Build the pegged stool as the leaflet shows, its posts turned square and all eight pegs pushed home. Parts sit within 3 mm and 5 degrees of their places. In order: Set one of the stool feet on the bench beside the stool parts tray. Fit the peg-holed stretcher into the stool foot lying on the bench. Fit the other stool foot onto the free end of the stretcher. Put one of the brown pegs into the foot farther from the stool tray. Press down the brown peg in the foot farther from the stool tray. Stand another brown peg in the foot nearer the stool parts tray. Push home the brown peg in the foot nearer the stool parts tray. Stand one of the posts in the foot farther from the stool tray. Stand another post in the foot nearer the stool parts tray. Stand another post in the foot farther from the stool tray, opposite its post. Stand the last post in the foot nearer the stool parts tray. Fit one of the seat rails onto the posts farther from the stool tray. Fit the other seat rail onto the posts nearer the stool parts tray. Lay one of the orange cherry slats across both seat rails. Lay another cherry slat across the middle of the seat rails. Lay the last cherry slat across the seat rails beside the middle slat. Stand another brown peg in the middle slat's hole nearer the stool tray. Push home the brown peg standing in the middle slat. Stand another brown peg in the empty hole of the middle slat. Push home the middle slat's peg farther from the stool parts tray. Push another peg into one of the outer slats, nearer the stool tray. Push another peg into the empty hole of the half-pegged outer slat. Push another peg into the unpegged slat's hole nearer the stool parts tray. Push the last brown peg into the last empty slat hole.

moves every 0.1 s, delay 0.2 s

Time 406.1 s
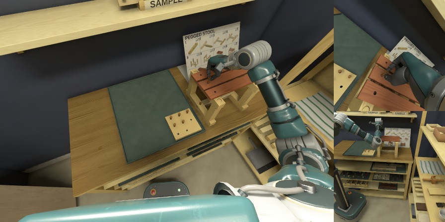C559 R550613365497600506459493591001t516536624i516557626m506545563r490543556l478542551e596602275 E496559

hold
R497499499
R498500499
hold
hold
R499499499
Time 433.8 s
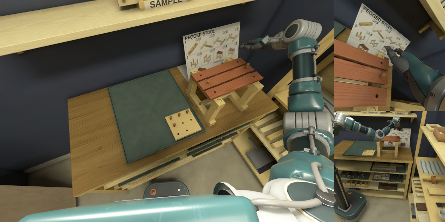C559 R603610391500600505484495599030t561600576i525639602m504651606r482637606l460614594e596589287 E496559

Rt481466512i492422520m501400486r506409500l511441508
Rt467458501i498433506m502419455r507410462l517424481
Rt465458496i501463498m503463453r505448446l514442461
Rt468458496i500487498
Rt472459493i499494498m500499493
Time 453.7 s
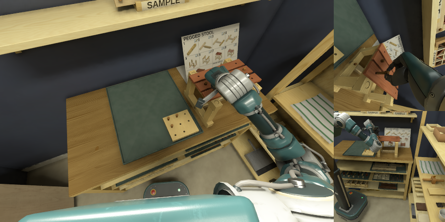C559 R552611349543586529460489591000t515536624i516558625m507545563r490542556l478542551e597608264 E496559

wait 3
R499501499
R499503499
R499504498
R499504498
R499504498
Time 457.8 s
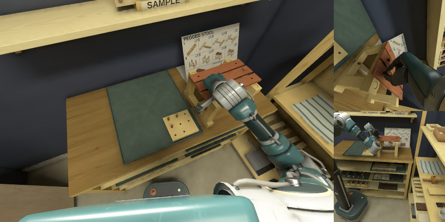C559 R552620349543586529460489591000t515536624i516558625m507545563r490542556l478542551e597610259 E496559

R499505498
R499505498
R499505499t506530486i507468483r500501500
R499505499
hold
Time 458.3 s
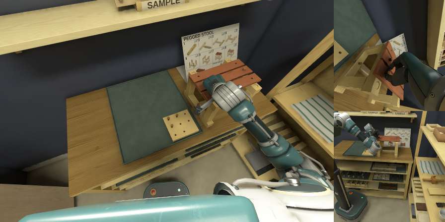C559 R553621349543585530460489591000t514537624i516559625m507545563r490542556l478542551e597610259 E496559

hold
R499501499
R499498499t505523490i505475488
Rt501508497i501491497
R499498498t499500500i500501500
Rt499499500
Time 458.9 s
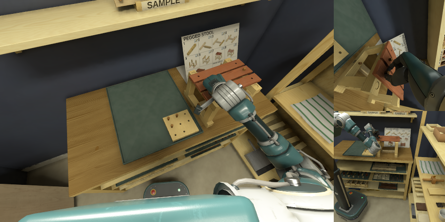C559 R553621349543586529460489591000t515536624i516559625m507545563r490543556l478542551e597610259 E496559

Rt499499500i500502500
Rt500498500i500502500
Rt500496500i500504500
hold
Ri499501500m500499504r500498503l500498503
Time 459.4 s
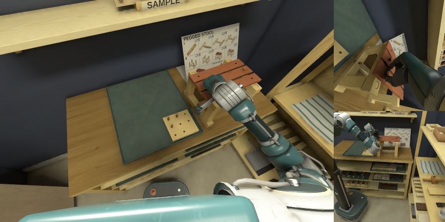C559 R553621349543586529460489591005t514533624i516562625m507545563r490543556l478542551e597610259 E496559

Rt501498500r500497504l500499503
R498498499m500499505r500499505l501498506
R497490499500500501500m500498505r500499503l501499503
R493482498499499503500t500498500i500502500m500500507
R485481497497499507500r500500502l500500502
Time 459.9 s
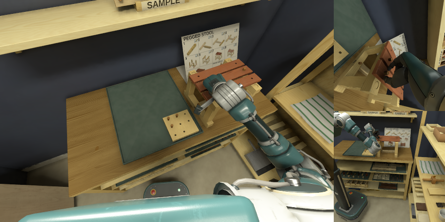C559 R552621349543586529460489591010t515529624i515564626m507543567r490541561l478540555e597610259 E496559

R476488495495499512500r500500502
R469494494493498515500m499501502r500500502
R466499493492498516500r500500502l500500502
R463509490492498516500r500500502
R461519487493499515500r500500502
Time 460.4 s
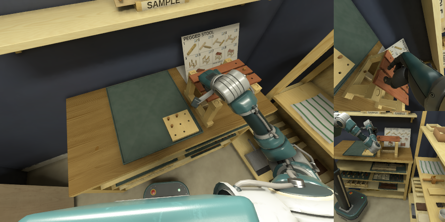C559 R542615347527594523459489591012t514528624i515566626m506544574r490540563l478540558e593611265 E496559

R462529484494500512500
R465535482496500509500
R468539481497501507500
R470541481497501505500
R471542482498501504500
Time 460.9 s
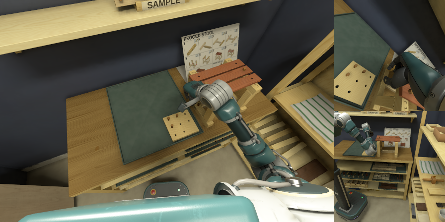C559 R524627340506599513461490591013t514528624i515567626m506544574r490540566l478540559e584620262 E496559

R472542482498501504500
R474540482498501504500
R477536484499501503500
R483530488499501502500
R489523492
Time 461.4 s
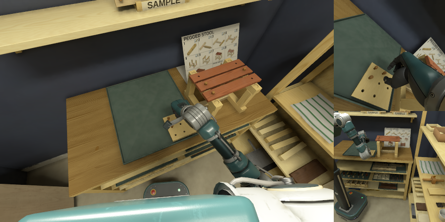C559 R510648332499600509463491593013t514528624i515567626m506544574r490540566l478540559e575628250 E496559

R495512497
hold
hold
hold
hold
R500508498
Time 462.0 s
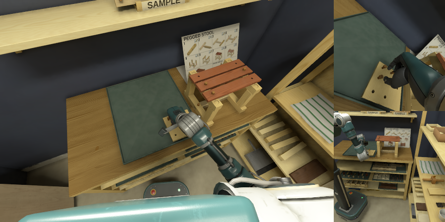C559 R506656330498600508464491593013t514528624i515567626m506544574r490540566l478540559e572630244 E496559

R501516498499500500500
R501521498
R500519499499500500500
R499517498
R499512498
R499506499
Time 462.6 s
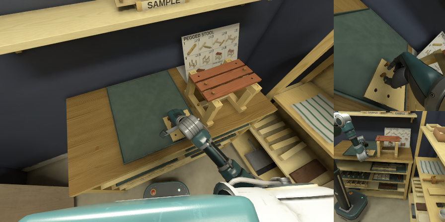C559 R507663330498600507464493593013t514528624i515567626m506544574r490540566l478540559e572630243 E496559

hold
R499500499
R499500499t501502501i500496500
Rt500504501i500494500
Rt500505500i500494500
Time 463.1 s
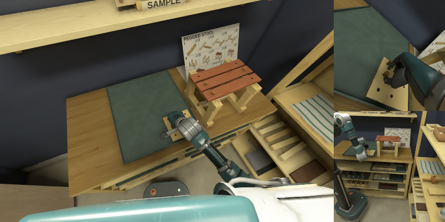C559 R507666329498600507464493593013t514528624i515567626m506544574r490540566l478540559e572630242 E496559

Rt500506500i500493500
Rt501506500i501494500
Rt500505500i501493500
Rt501507497i502491497
Rt502519492i504479491m500500497r500500498l501500498
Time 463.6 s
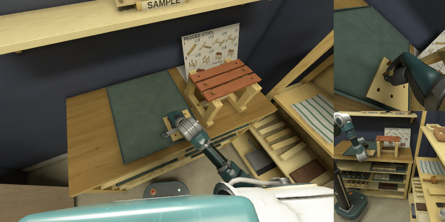C559 R507666330498600507464493593003t515533625i516559627m506544574r490540566l478540559e572630242 E496559

Rt504531485i506469483r500500497
Rt504534484i505469482m501500497l501501497
Rt506533484i504468482m501500497r500500497
Rm500500497r500500497l500500498
Rt508533484m500500497l500500498
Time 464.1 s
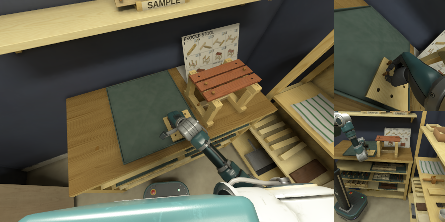C559 R507667329498600507464493593000t512535624i517556625m506544571r490540563l479540556e572630242 E496559

Rm500500497r500500497l500500498
hold
Rt509533485m500500497r500501497l500501498
R500494499
R499484499i506469483m500500497l500501498
R501473499t508533484r499501499l500501498
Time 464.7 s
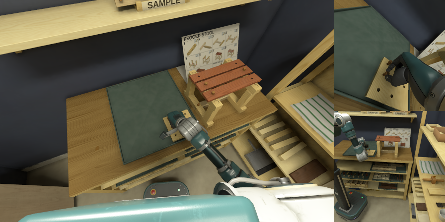C559 R507666329498600507464493593000t513535624i517556625m507544566r490540559l479541553e572630241 E496559

R503465500
R513461500
R525459501m500501499r500501499
R535460501500500499500
R540461501
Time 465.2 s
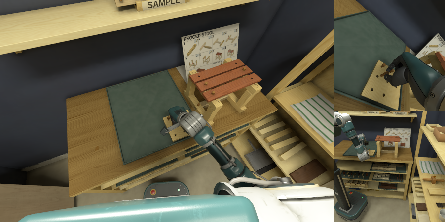C559 R509653330497600507464493593001t515534624i516556625m507544563r490542557l478542551e574629245 E496559

R540461501500500499500
R540461502
R540461503500500499500
R542462504
R543464506
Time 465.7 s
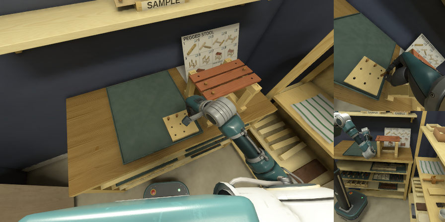C559 R528634330498600507464493593002t516534624i516556625m507545563r490542556l478542551e590619248 E496559

R544467509500500499500
R545470513
R546473516
R547477520500499500500
R547481524
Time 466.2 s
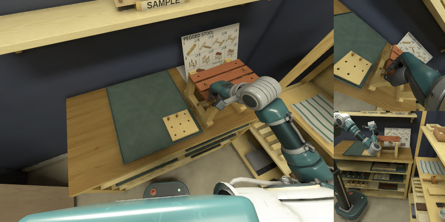C559 R550617334500600507464493593002t516534624i516556625m507545563r490542556l478542551e604605248 E496559

R547486527
R546490530t504534484r500501500
R545493532501499500500e503491515
R544496534
R544499534
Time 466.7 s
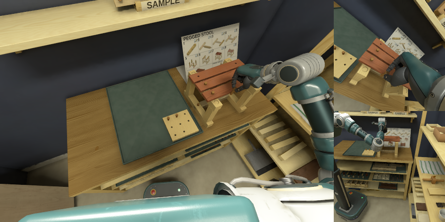C559 R574608346499600507463493592002t516534624i516556625m507545563r490543556l478542551e611595251 E496559

R544499535
R543499534501499500500
R540499533
R534502527
R524505519
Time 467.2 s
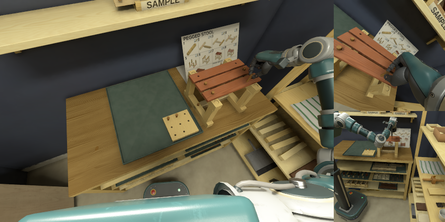C559 R597607364498600508461492592002t516534624i516556625m507545563r490543556l478542551e610590263 E496559

R513505510
R504503503
hold
R499499498
hold
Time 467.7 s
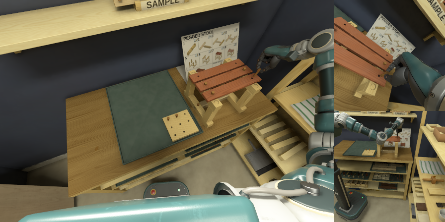C559 R608609373497600508460492591002t516534624i516556625m507545563r490543556l478542551e607588271 E496559

hold
R498501499499500500500
R497503499498500499500
R495505500497500499500t503533484
R495505499497500499500
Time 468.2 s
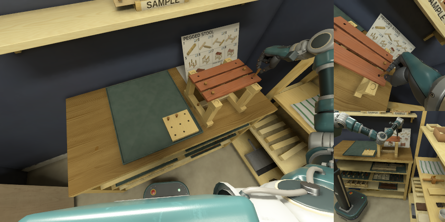C559 R608609373498600507460492591002t516534624i516556625m507545563r490543556l478542551e607588272 E496559

R497502499498500499500
hold
hold
hold
hold
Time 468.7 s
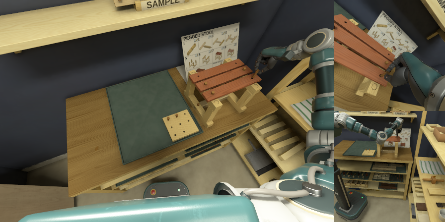C559 R607611373499600504460496592002t515535624i516556625m507545563r490543556l478542551e606588273 E496559

hold
hold
R498500498
hold
R498499498
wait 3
R499499500500500501500
R499500500499500501500
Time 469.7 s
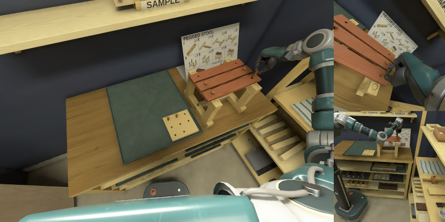C559 R606611373499600504460496592002t515535624i516556625m507545563r490543556l478542551e607588273 E496559

hold
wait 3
R499499499
hold
hold
hold
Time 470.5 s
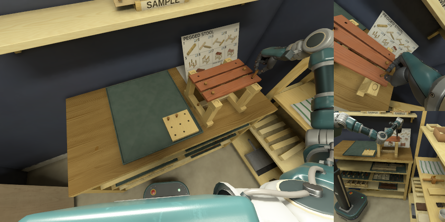C559 R606611373498600503460496592002t515535624i516556625m507545563r490543556l478542551e606588274 E496559

R499501499
R499503499
R499504499
R499504499
R499504499
R499504500
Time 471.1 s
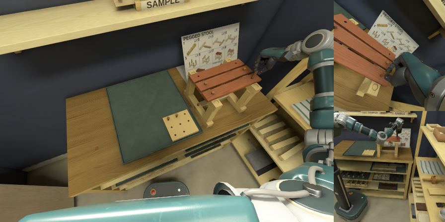C559 R607612374498600503460496592002t515535624i516556625m507545563r490543556l478542551e606589274 E496559

hold
R498500499
hold
hold
hold
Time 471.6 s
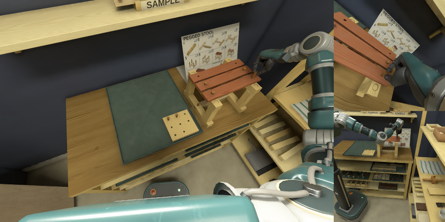C559 R607614374498600503460496592002t515535624i516556625m507545563r490543556l478542551e605589274 E496559

R499501499
R499504499
R499506498
R499506498
R499505499
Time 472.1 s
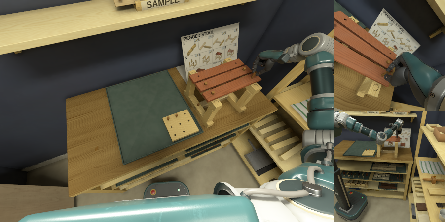C559 R607615374498600503460496592002t515535624i516556625m507545563r490543556l478542551e605590274 E496559

R499504499
hold
R499501498
hold
hold
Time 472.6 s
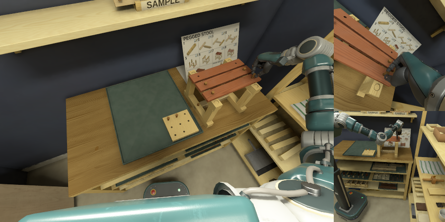C559 R607617374498600503460496592002t515535624i516556625m507545563r490543556l478542551e605590273 E496559

hold
R499501499
R498503499
R498505498
R499506498
R499506498
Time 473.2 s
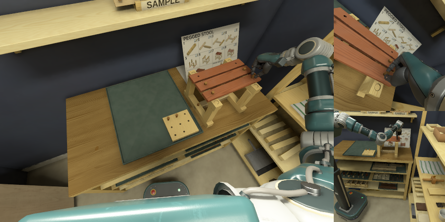C559 R607619374498600503460496592002t515535624i516556625m507545563r490543556l478542551e605591273 E496559

R499505499t505533484
R499505499
R499506499
hold
hold
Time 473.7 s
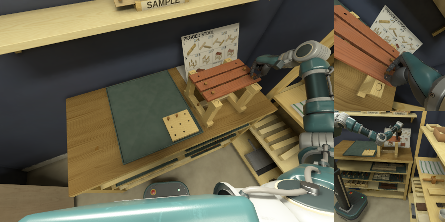C559 R607621375498600504460496592001t515535624i516556625m507545563r490543556l478542551e605592273 E496559

R499502499
R498499499t504526489i505476489
R498498499500500500500t501509497i501491497
Rt500499500i500501500
Rt500499500i500501500
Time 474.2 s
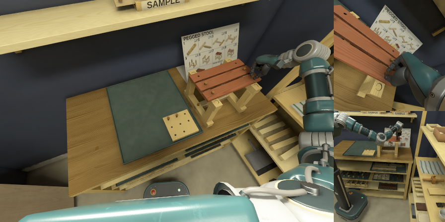C559 R607621375498600503460496592002t515534624i516556625m507545563r490543556l478542551e605592274 E496559

Rt500499500i500502500
R499499498t500499500i500502500
Rt500495499i499506499m500500502r500499501l500499501
Rt500496500m500501504r500500503
Rt500498500i499504500m500499505r500499504l501498505
Rm500498507r500499503l500499503
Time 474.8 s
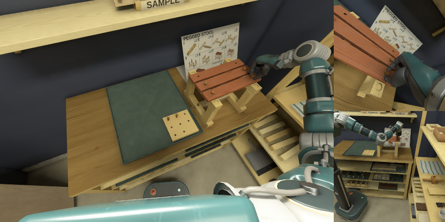C559 R607621374498600503460496592007t515531624i516560626m507545563r490543556l478542551e605592273 E496559

R498497498t500501500m500499504r500498506l501498506
R495489497m499501504
R489481495t500499500i500501500m499500502r500499505l501499504
R474480490502498499500m500500502r500500502
R458485483502497498500m500500502
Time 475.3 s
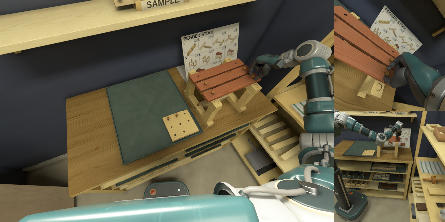C559 R606619374498600503460496592011t515529624i515565626m507544571r490541564l479539557e605591272 E496559

R448491479502497497500t500499500m500500502r500500501
R445493478502497497500
R444495479503497498500
R443495479503497498500
R443496478503497498500
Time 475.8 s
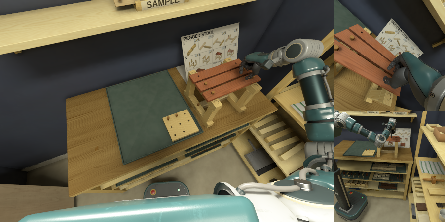C559 R587613367502600507457495590013t515528624i515566626m506544574r490540566l479539559e607593266 E496559

R444497478502497497500
R444501478502497497500
R444504480502498497500
R444510480503499497500e481521506
R446515481503500497500
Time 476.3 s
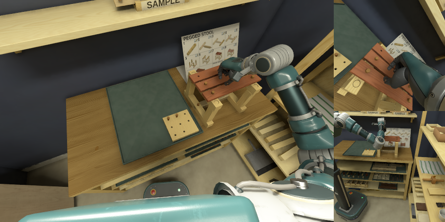C559 R560611357507599512452493588013t515527624i515566626m506544574r490540566l479539559e605598265 E496559

R449523482502501497500
R453529485502502497500
R458537488502503497500
R462544489502504497500
R467548491502505497500
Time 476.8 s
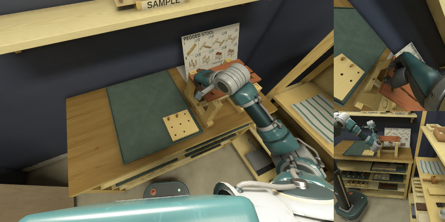C559 R535620349512598516453492588013t515527624i515566626m506544574r490540566l479539559e594609268 E496559

R470549493502506497500
R473548494502506497500
R476545495502505497500
R482536496502504498500
R488526497
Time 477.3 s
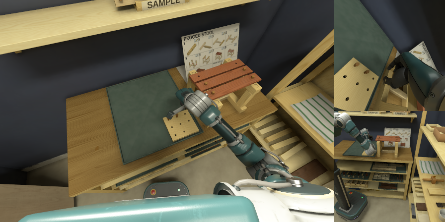C559 R519644346519597517461492592013t515527624i515566626m506544574r490540566l479539559e579622263 E496559

R494514498501501499500
hold
R499500499
hold
hold
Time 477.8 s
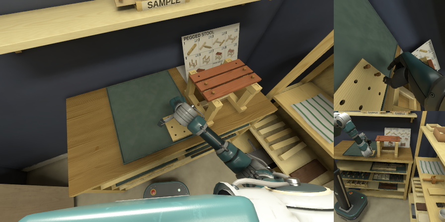C559 R514656345522596518464491593013t515527624i515566626m506544574r490540566l479539559e573627259 E496559

R499508499
R499516499499501500500
R498521499
R498519499
R499517499
R500513499
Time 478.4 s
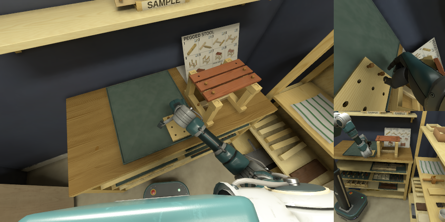C559 R514662345522596517465492593013t515527624i515566626m506544574r490540566l479539559e572627258 E496559

R499507499
hold
hold
Rt500503500i500496500
Rt500505500i500494500
hold
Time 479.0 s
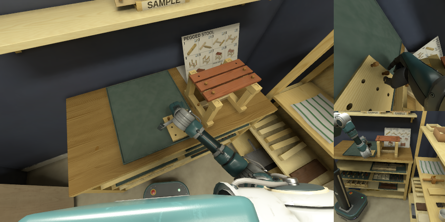C559 R514666345522596517465492593013t515527624i515566626m506544574r490540566l479539559e572628256 E496559

Rt500504500i501494500
Rt500504500i501494500
Rt500504500i501494500
Rt501505498i501493497
Rt502518494i503481492m500500498r500500497l500501498
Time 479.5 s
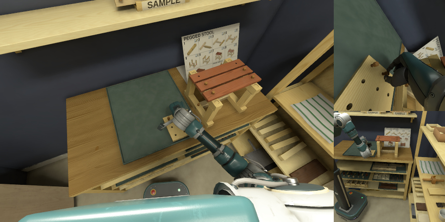C559 R514666345522596517465492593004t515533624i516559626m506544574r490540566l479539559e572628257 E496559

Rt504529487i506471485m500500497l501500497
Rt504532485i506469484r500500497l501500497
Rt504533485i507469483m500500497r500500497l501500498
Rt504532485m500500497r500500497l500500498
Rm500500497r500500497l500500498
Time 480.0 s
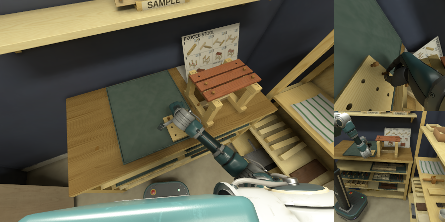C559 R514666345522596517465492593001t515534624i516557625m506544571r490540563l479539557e572628256 E496559

Rm500500497r500500497l500500498
hold
Rm500500497r500501497l500501498
hold
R500498499
R500490499m500500497r499501499l500501499
R499480500
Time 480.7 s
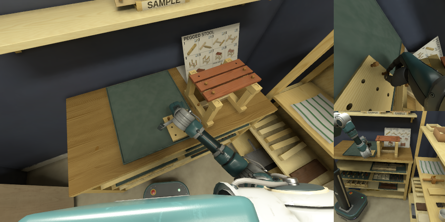C559 R514666345522596517465492593001t515535624i516557625m506544566r491541558l479540552e572628256 E496559

R500470501
R501465503r500501499l500501499e505494514
R505459510e506491519
R509456516501500500500e506489523
R512454521e505488526
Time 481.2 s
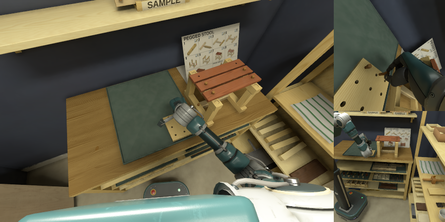C559 R514656346522596517465492593001t515535624i516557625m506545563r490542557l478541551e573627260 E496559

R512454522e505486528
R513453524
R513453524501500500500
R514454524
R516455524
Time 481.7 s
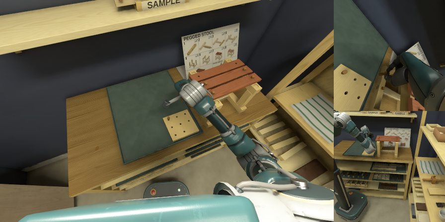C559 R520634356521596518465491593001t515535624i516557625m506545563r490542556l478542551e575621272 E496559

R518456526501499500500
R521459527
R527470526500498500500
R530483525500497500500
R525496519500497500500
